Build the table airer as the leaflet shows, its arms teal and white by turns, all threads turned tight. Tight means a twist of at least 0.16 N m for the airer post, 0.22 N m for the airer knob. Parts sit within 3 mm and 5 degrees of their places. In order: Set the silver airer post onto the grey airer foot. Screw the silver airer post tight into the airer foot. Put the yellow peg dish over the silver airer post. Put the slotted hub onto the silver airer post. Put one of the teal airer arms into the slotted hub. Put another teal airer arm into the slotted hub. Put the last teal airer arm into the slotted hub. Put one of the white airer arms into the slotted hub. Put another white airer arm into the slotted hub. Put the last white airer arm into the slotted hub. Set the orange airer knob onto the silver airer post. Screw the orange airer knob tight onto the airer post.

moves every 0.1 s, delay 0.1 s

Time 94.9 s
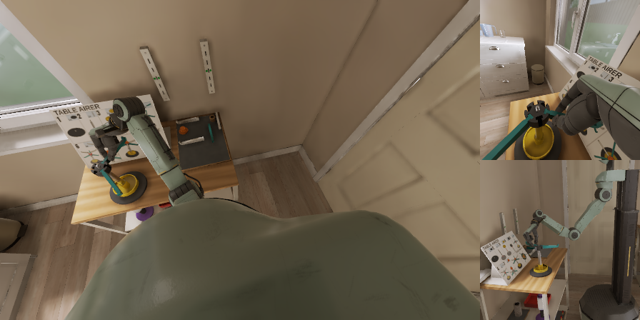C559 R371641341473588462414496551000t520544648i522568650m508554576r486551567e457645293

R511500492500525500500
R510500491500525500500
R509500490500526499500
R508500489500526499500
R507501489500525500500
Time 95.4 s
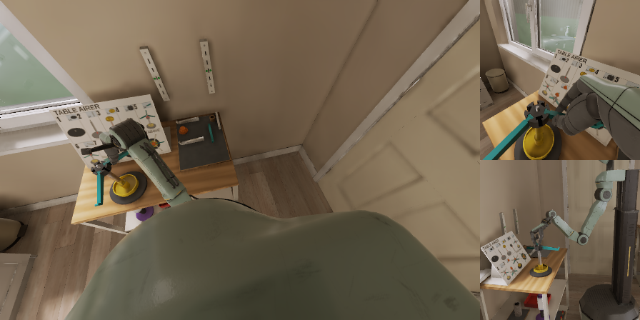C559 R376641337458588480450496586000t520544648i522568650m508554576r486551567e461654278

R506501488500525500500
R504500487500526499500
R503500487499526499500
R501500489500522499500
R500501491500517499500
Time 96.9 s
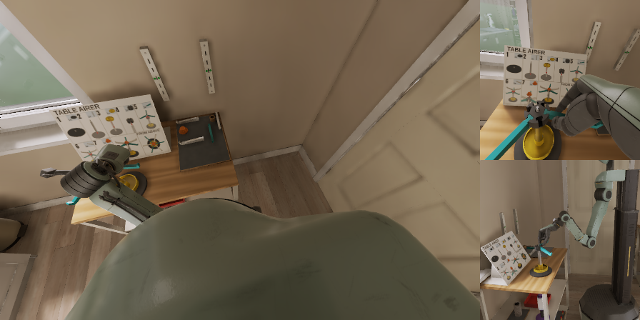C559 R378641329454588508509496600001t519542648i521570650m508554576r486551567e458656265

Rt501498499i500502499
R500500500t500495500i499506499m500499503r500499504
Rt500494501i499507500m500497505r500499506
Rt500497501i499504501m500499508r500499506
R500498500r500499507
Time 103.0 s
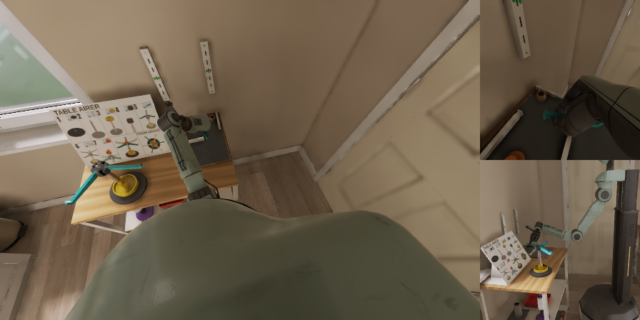C559 R444670406476587543590504544000t519543648i522567650m508554577r486551569e469649292

R468483475500467500500
R470484477500467500500
R472485479500466500500
R473486480499466500500
R474486480499467500500
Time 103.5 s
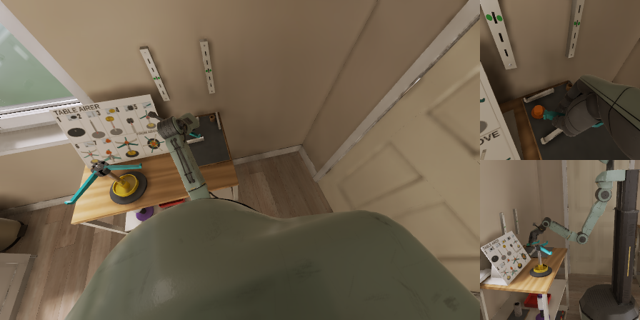C559 R426661392457588520547503588000t519543648i522567650m508554576r486551568e473654285

R473486481500466500500
R474486482500466500500
R474486482500467500500
R474487483499467500500
R473488483499466500500
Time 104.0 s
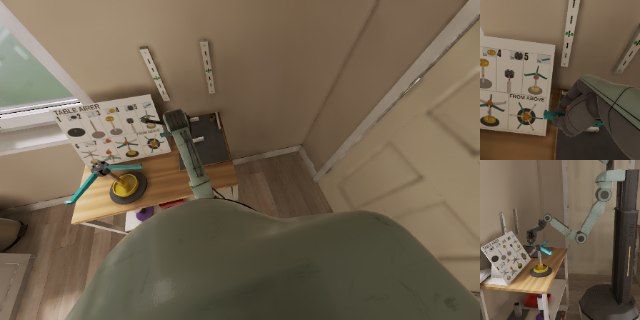C559 R411654381455589491486503599000t519543648i522567650m508554576r486551568e474652290

R473487483500466501500
R473486482500467501500
R472486482499467500500
R472486482499467500500
R471486481500467500500
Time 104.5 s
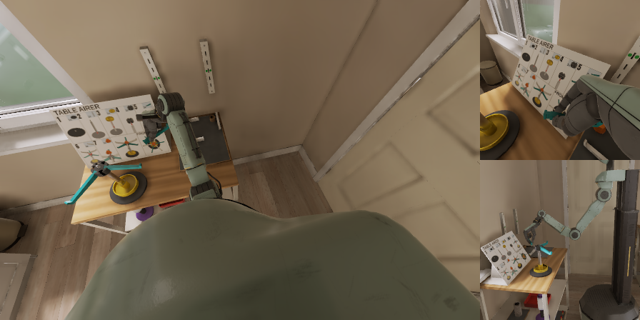C559 R397647369469589466430503571000t519543648i522567650m508554576r486551568e468642303

R470486480500467500500
R469485479500467500500
R467484477500467500500
R466484476500467500500
R465483475500467500500
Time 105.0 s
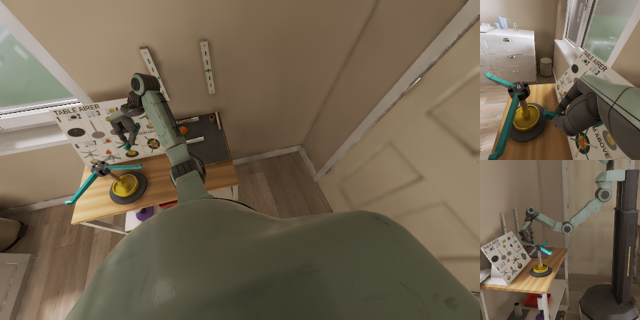C559 R380639357496589455401503515000t519543648i522567650m508554576r486551568e453625315

R466483474500470501500
R468484474500474501500
R469485475500477500500t507538482
R469486477501480500500
R472490479501483501500
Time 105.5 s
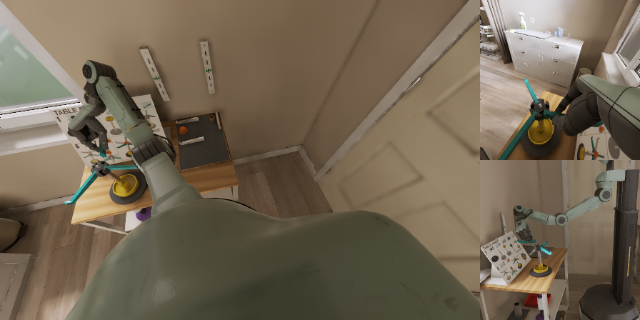C559 R363631343518589459406503466000t520543648i522567650m508554576r486551568e433601317

R483502486500490501500
R493511494500497500500
R499509499
R500502501
R500500501
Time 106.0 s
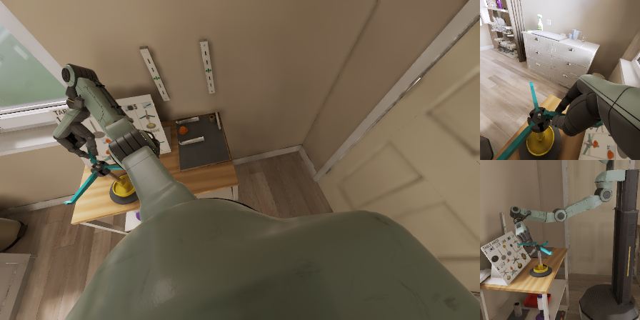C559 R358633339521590461410503457000t520543648i522567650m508554576r486551568e429596316

hold
R500501500500500501500
R499503500499498501500
R499505500498497501500
R499505500
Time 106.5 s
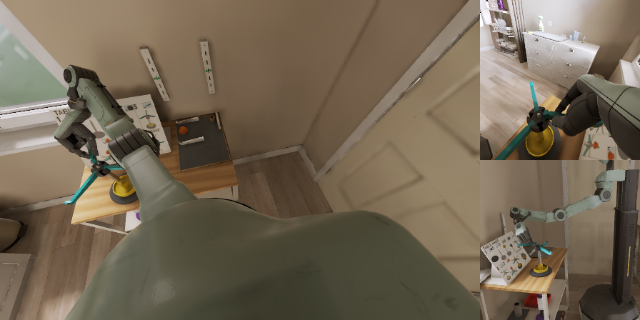C559 R358634339521589460411501455000t520543648i522567650m508554576r486551568e428594317

R499505501
R500505501
R500504500
R500503500
hold
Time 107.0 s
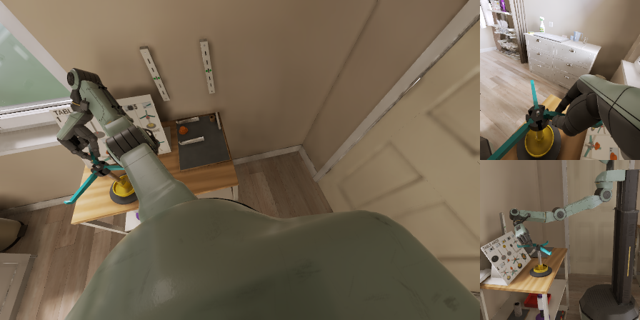C559 R358637339521589460411501454000t520543648i522567650m508554576r486551568e428594317

hold
hold
R500508500
R500515500
R500511500
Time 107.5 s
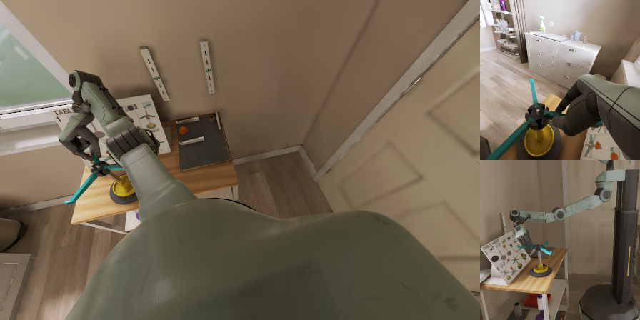C559 R358640339521589460411501454000t520543648i522567650m508554576r486551568e428594317

hold
hold
hold
hold
hold
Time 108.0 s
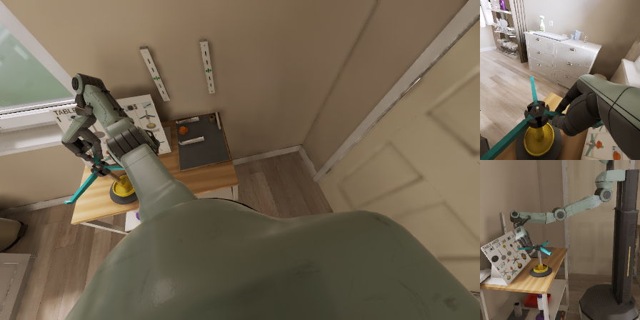C559 R358641339521589460411501454000t520543648i522567650m508554576r486551568e428594317

Rt504526490i505474488
R500500500t501506498i501494498
Rt500499500i500501500
hold
hold
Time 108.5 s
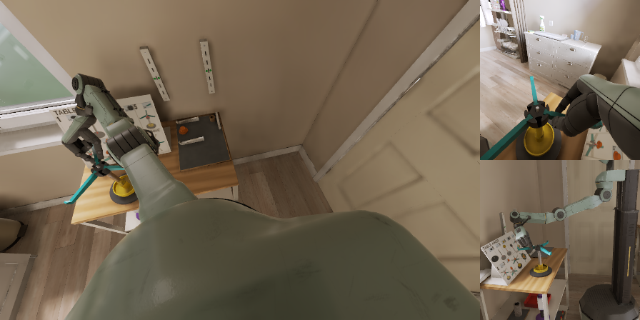C559 R358641339521589460411501454002t519541648i522569650m508554576r486551568e428594317

Rt500500499i500500499
Rt501497500i500503500
Rt500494500i499507500m500498504r500498504
Ri499507500m500499504r500497507
Rt500498501i499504500m500499509r500497508
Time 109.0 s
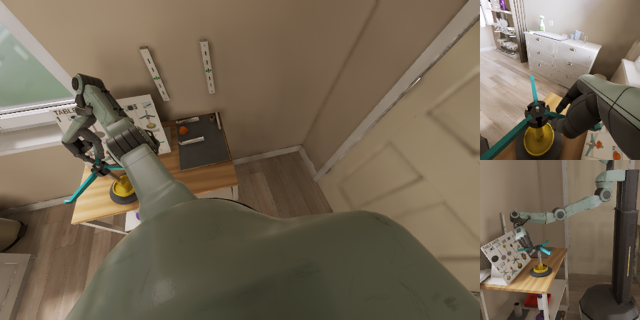C559 R357641339521589460411501454009t519536648i521575650m508553579r487549571e428594317

R500497500m500500506r500499507
R500486500t500501500m500500503r500500505
R502478501t500501500m500500503
R506479505500502500500
R513486511500505500500
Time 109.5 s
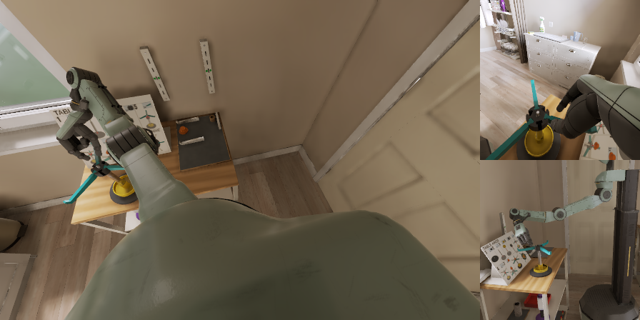C559 R359633340520589460410501456009t519536649i521576650m508552586r486548579e429594317

R524497522500510500500m500500503
R536507532500515500500
R544511539500520501500
R547512541501523501500r500500501
R549513542501526500500
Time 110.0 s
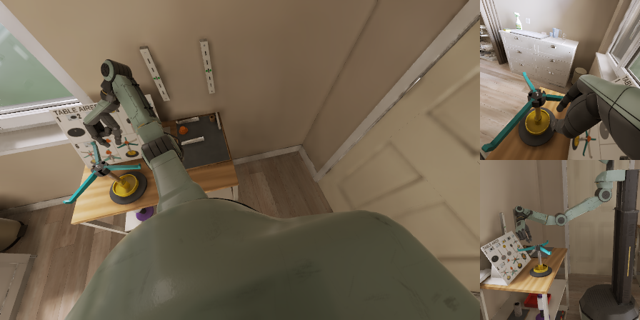C559 R378636358506590457401500486009t519536649i521576650m508552589r486548579e447611321

R550513542501529499500
R550513543502532499500
R548514543502533499500
R546516544502533499500
R542518546502533498500
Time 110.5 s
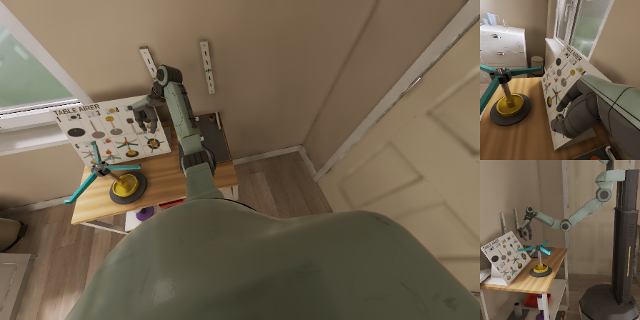C559 R404644382481591463411500546009t519536649i521576650m508552589r486548580e469628319

R538521547502533498500
R535523549502533498500
R530526551502532497500
R526528552502531497500
R523530553502529497500
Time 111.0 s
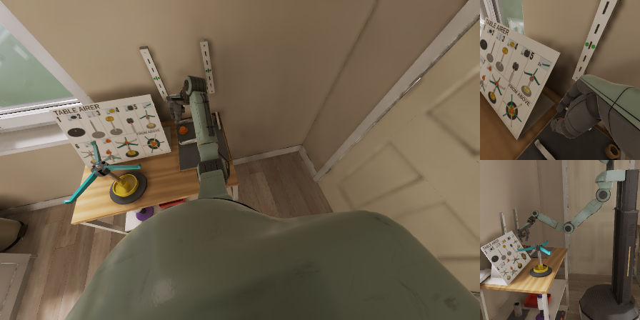C559 R422657410467593481454502589009t519536649i521576650m508552589r486548580e477633317

R520530552502526498500
R517527548502521498500
R515525543502517498500
R509523531502512498500
R503522517502507498500
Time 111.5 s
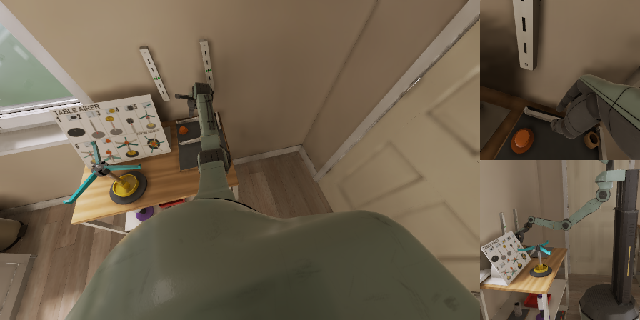C559 R432671435465593494489502599009t519536649i521576650m508552589r486548580e477624324

R499514507
R498505502
hold
R499501499500500500500
hold
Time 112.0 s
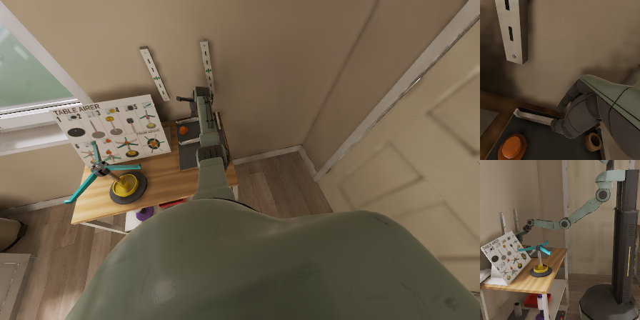C559 R432675437466594496492501600009t519536649i521576650m508552589r486548580e477623325

R499508500
R498518499
R497523499
R497523499
R498514499
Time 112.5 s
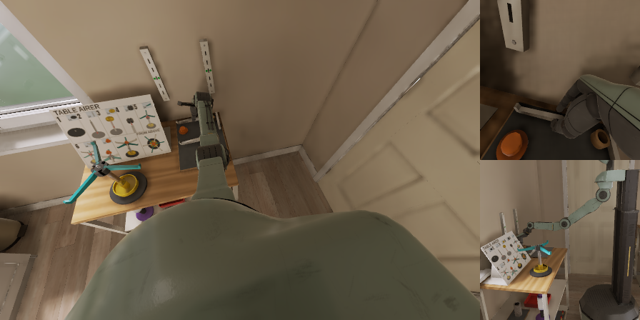C559 R431684436466594496492501600009t519536649i521576650m508552589r486548580e476623325

R500505499
R500500500
hold
Rt500501500i500499500
Rt500505500i501495500
hold
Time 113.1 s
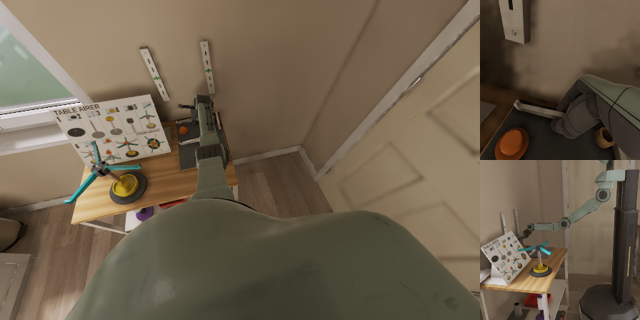C559 R431686436466594496492501600007t520538649i521575650m508552589r486548580e476623325

Rt500505500i501495500
Rt500505500i500495500
Ri500495500
Rt500504498i500495498r500500499
Rt502519493i504481492m500500497r500501497
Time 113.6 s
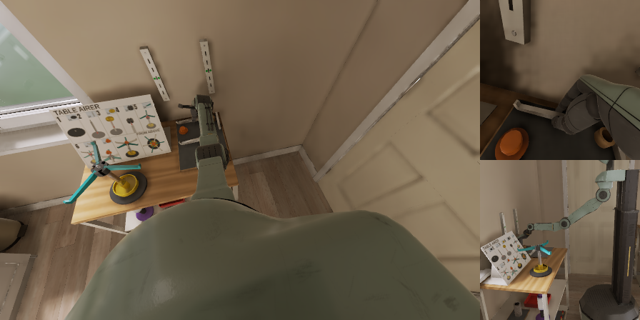C559 R431685436466594496492501600000t519542649i521570651m508552589r486548580e476623325

Rt504534485i506468484m500500496r500500496
R500500500t505539481i507463480r500500496
R500499500m500500496r500500497
R500492500m500500496r500500497
R500482500i507463480m500500496r500500497
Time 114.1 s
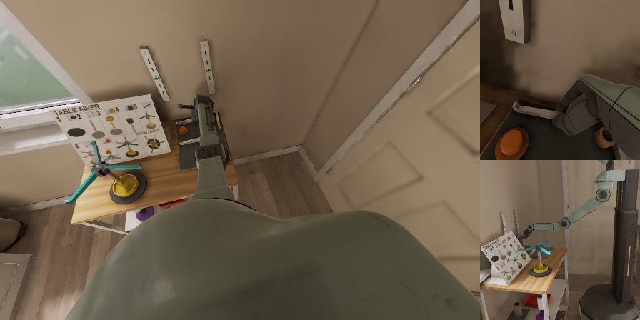C559 R431684436466594496492501600000t519545648i523568650m508552583r486549574e476623325

R500475496m500500496r500501497
R501473492t506537482m500500496r500501497
R502473485
R503472478m500501497r500501497
R504472475499501500500
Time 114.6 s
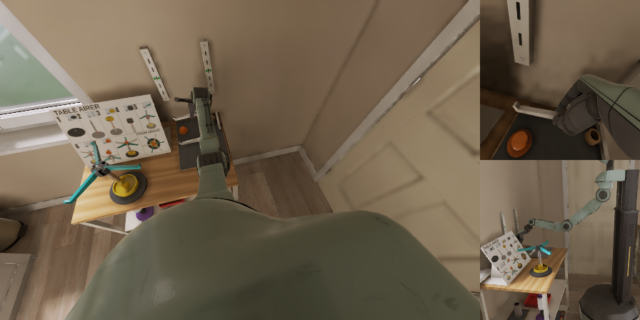C559 R432670430466594497492500600000t519545648i522568650m508553578r486550570e477631319

R504470472
R504467469t507537482m500501499r500502499
R503464466499501500500
R501461462
R497460458499501500500
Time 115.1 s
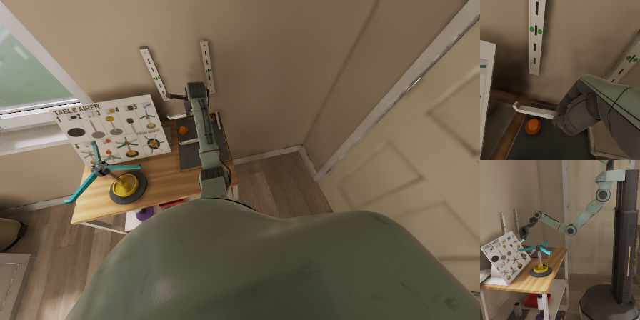C559 R434651412466594498495500600000t519545648i522568650m508554576r486552568e477639310

R489463456499501501500
R480467455499501500500
R470474455498502500500
R461481458
R454488461499501500500
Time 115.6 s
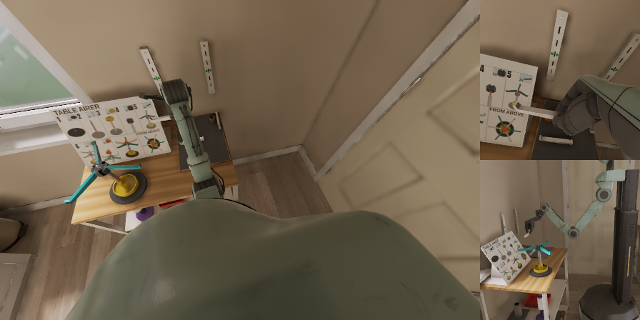C559 R421634388465594499499500600000t519545648i522568650m508554576r486552568e469643302

R451493463499502500500
R449495464499502500500
R449496465
R449496466499501500500
R449496465499502501500
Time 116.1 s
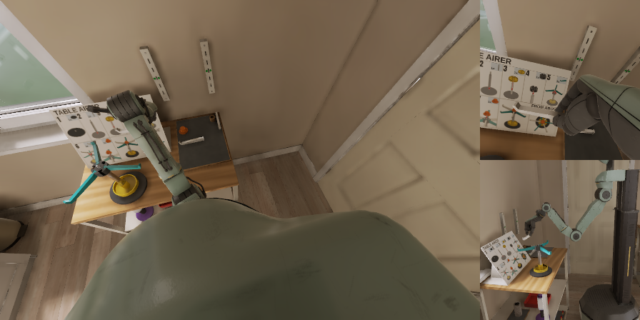C559 R393631368465594500502501600000t519545648i522568650m508554576r486552568e453643293

R450496465
R450496466500501500500
R450495466500501500500
R452496467500501501500
R457498470500501501500
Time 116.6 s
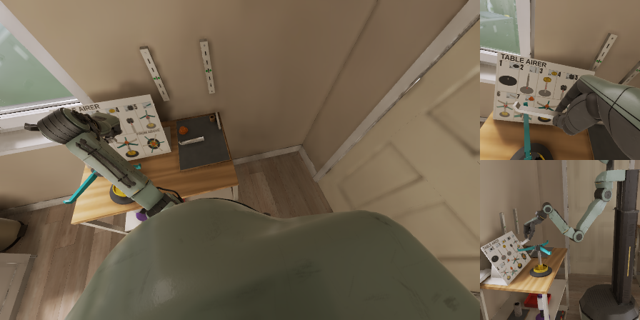C559 R365629349464593501505501600000t519545648i522568650m508554576r486552568e437638284

R466502476
R481509487
R493514496
R499510499
hold
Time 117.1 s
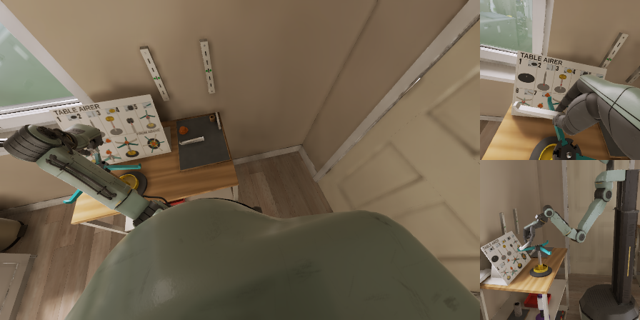C559 R355634342464593501506501600000t519545648i522568650m508554576r486552568e434638279

hold
hold
R501500501500501500500
Rt508537482
R500500493
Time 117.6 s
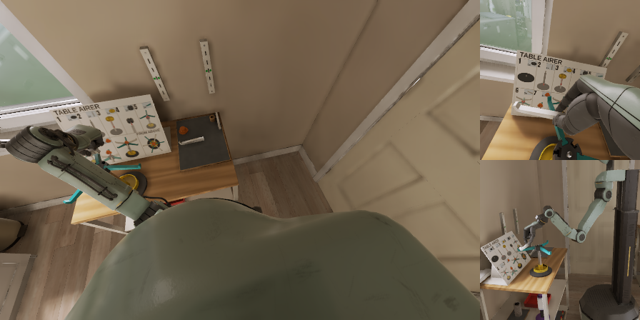C559 R355634343464593501506501600000t519545648i522568650m508554576r486552568e434638279

R499500483501501501500
R499501478501502501500
R499502476501502502500
R499502477500502502500
R499502480500502501500
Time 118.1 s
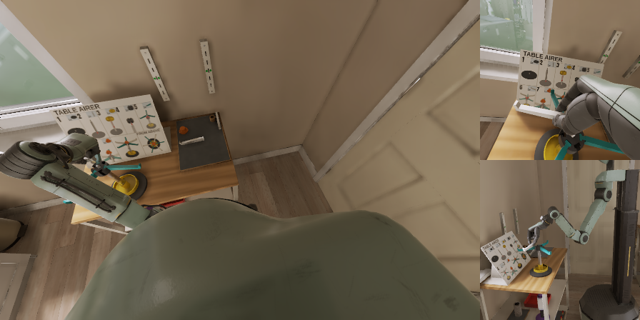C559 R354634332461592504510500600000t519545648i522568650m508554576r486552568e435642272

R500504486
R500505493
R500505497
R500506500
R500505500
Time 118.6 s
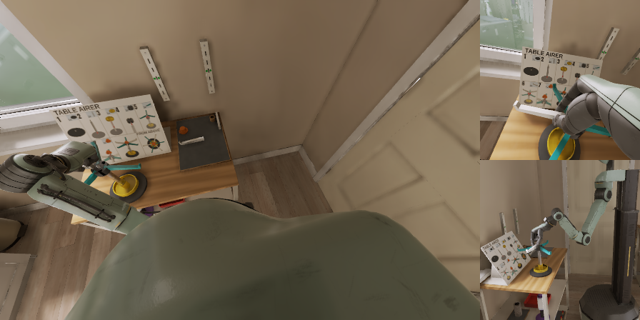C559 R354637328461592504510500599000t519545648i522568650m508554576r486552568e436643269

hold
hold
R500507500
R500514500
R500511500
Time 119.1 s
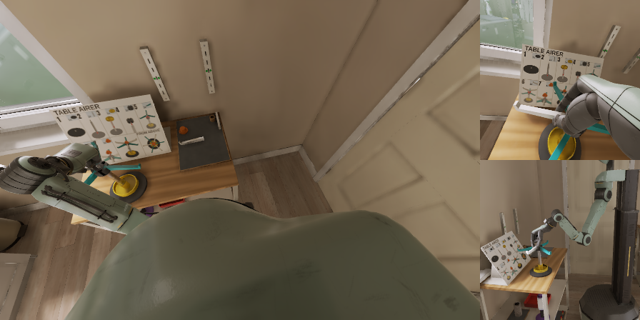C559 R354641327461592504511500599000t519545648i522568650m508554576r486552568e438645268

hold
hold
R501500500
hold
hold
Rt506529488i506471487
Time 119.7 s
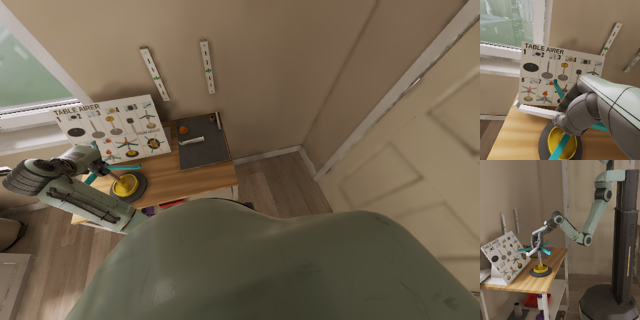C559 R354641327461592504510500599000t519545648i522568650m508554576r486552568e438645268

Rt502510497i502490497
Rt500499500i500500499
Ri500500499
Ri500500499
Rt500500499i500501500
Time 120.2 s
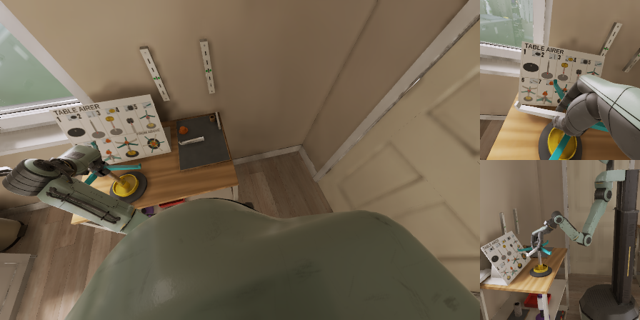C559 R354641327461592504510500599001t519542648i521571650m508554576r486552568e438645268

Rt501498499i500502500
Rt500494500i499505500m500498503r500498503
Rt500494501i499505501m500499504r500497507
Rt500496501i499503501m500499509r500497508
R500498500m499501506r500499507
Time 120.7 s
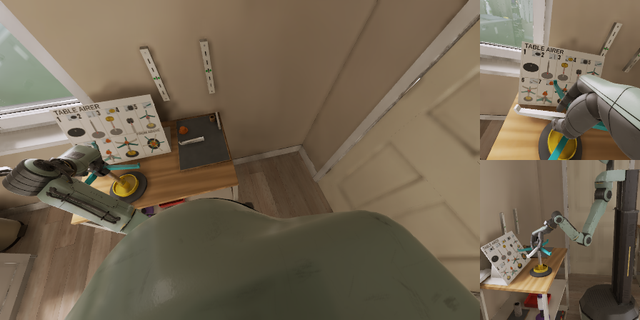C559 R354641327461592504510500599009t519536648i521577651m509553581r486549574e438645268

R500489500m500500504r500499505
R501480501m500500503
R504477504500501500500m500500503r500500502
R510480509500503500500
R522489520500505500500m500500502
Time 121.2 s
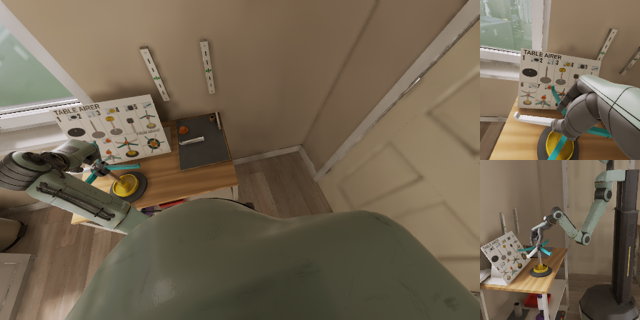C559 R357632329461592505513500599010t519536649i521576651m508553587r486548580e435642271

R534497531500508500500m500500502
R542505538500511500500
R546509541500513499500m500500501
R547513541500515499500
R546515541500517499500
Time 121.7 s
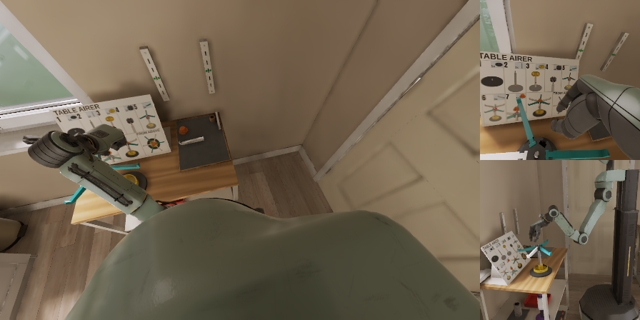C559 R380635350463592513534500594009t519536649i521576651m508553589r486549580e444645278

R545518541500518499500
R545519541500518499500
R545519541500519499500
R545519540499520499500
R545519540500520499500
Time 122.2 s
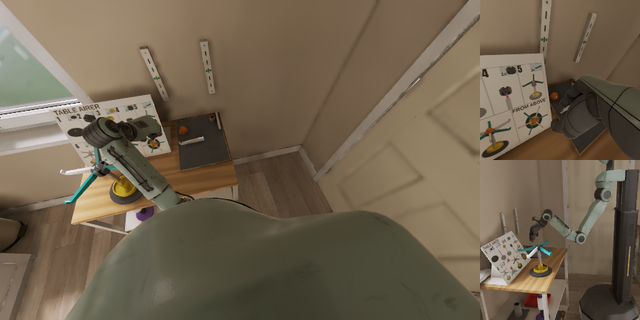C559 R405645373471593523564501577009t519536649i521576651m508553589r486549580e453647286

R545519541500520499500
R544519541500520499500
R544518541500520499500
R544518541500520499500
R545518541500519499500
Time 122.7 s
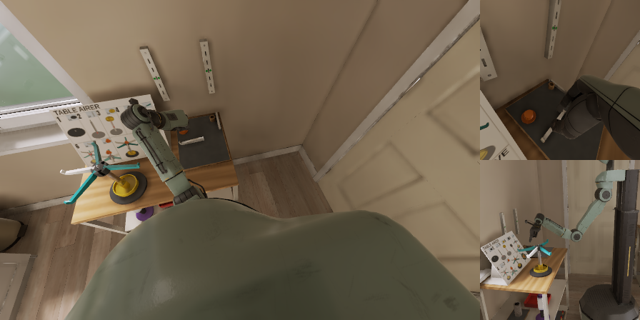C559 R431656396482593531588501547009t519536649i521576651m508553589r486549580e459643297

R544518541500518499500
R544518541500517500500
R544518541500515500500
R542518540500514500500
R539516537500512500500
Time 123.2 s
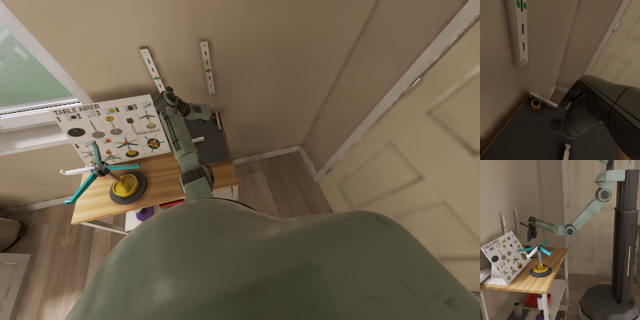C559 R456667418493594533598501518009t519536649i521576651m508553589r486549580e464633313

R536514534500509500500
R527515526501506500500
R515517516501504499500
R505514508
R500505503
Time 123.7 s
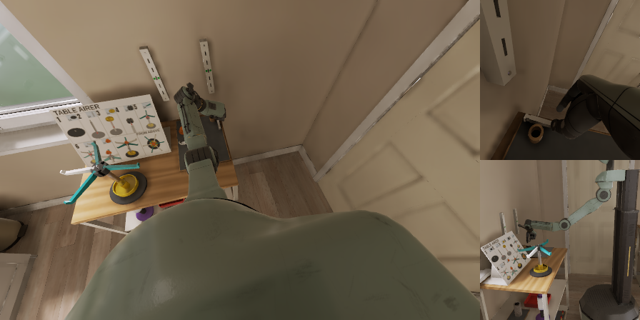C559 R469675430497594534600501507009t519536649i521576651m508553589r486549580e467622323

hold
hold
R500502500
R499511502
R499519504
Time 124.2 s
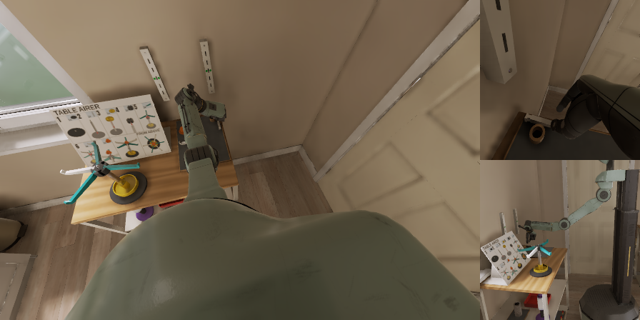C559 R469678431497594534600500507009t519536649i521576651m508553589r486549580e467622324

R499522504
R500520503500500501500
R500513501
hold
hold
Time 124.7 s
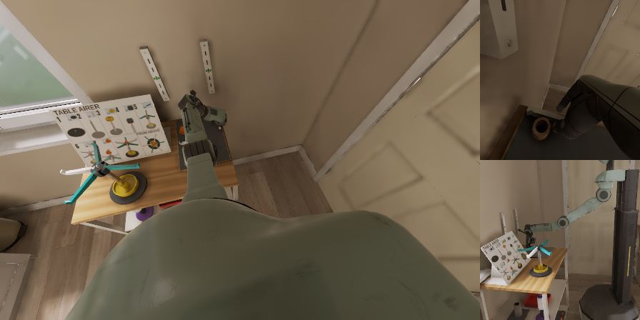C559 R469686432496594534600501507009t519536649i521576651m508553589r486549580e467618326

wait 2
Rt500503500i501495500
Rt500505500i501493500
Ri501493499
Rt500504500i501493500
Rt500504500i500494500
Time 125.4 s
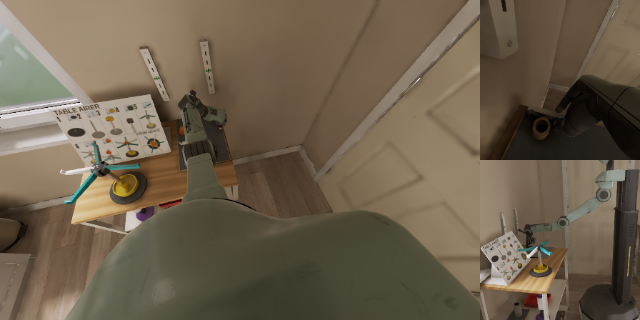C559 R469686432496594534600501507002t519540649i522570650m508553589r486549580e467619326

Rt501507498i501492497r500500499
Rt503522492i504478490m500500497r500500497
Rt505536483i507466481m500500496r500500496
R500494501t505538481i508464479
R500483500t505539481i508462479m500500496r500500497
